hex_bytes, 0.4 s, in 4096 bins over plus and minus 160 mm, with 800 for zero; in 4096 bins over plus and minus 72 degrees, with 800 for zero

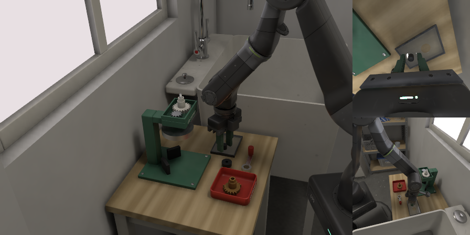R 108 737 1003, 0 100 0, 73 0 69, 32. Camera 761, -4 53 85, 100 7 0

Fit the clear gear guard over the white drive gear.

7FC7FA7F1800800800FF3
